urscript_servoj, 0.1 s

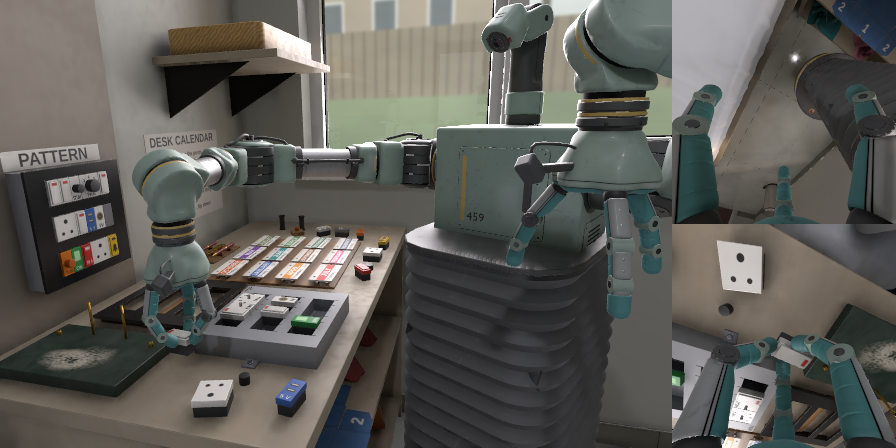R joints 94 37 -92 74 -123 110 -110, 597 -265 75, 1 0 -100, 38 -93 1, 21, tips 0 -17 146, 17 9 147, -17 9 147. L joints 121 51 -92 125 -102 119 -55, 360 221 228, 0 0 -100, 0 -100 0, 142, tips 0 82 147, 71 -41 147, -71 -41 147. Torso joints 243. Base. Camera 860 338 398, -68 -69 -24, -70 71 -3
servoj([1.6394, 0.6394, -1.6130, 1.2967, -2.1463, 1.9143, -1.9215]) # right
rq_move(217) # right
set_thumb([0.000, -0.017, 0.146]) # right
set_index([0.017, 0.009, 0.147]) # right
set_middle([-0.017, 0.009, 0.147]) # right
servoj([2.1142, 0.8815, -1.6082, 2.1733, -1.7768, 2.0806, -0.9611]) # left
rq_move(0) # left
set_thumb([0.000, 0.082, 0.147]) # left
set_index([0.071, -0.041, 0.147]) # left
set_middle([-0.071, -0.041, 0.147]) # left
set_torso([0.243])
set_base([0.000, 0.000, 0.0000])

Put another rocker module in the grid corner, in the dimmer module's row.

servoj([1.6760, 0.8551, -1.6124, 1.6761, -2.1352, 1.9501, -1.8627]) # right
rq_move(243) # right
set_thumb([0.000, -0.010, 0.143]) # right
set_index([0.003, 0.004, 0.141]) # right
set_middle([-0.003, 0.005, 0.141]) # right
servoj([2.1140, 0.8814, -1.6089, 2.1726, -1.7774, 2.0806, -0.9620]) # left
set_base([0.000, 0.000, 0.0002])
